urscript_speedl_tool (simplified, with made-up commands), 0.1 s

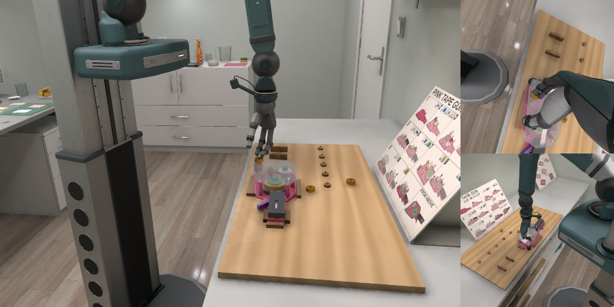R 59 373 1012, -36 80 -48, 48 60 64, 52, tips 15 14 124, 24 80 126, 6 81 125. Base. Camera 493, -1 36 93, 100 3 0

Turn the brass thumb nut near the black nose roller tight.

speedl(in_tool([-0.045, 0.008, -0.011, 0.00, -1.32, -1.74]), a=5)
rq_move(117)
set_thumb([0.000, 0.000, 0.000])
set_index([0.000, 0.000, 0.000])
set_middle([0.000, 0.000, 0.000])
set_base([0.000, 0.000, 0.00])
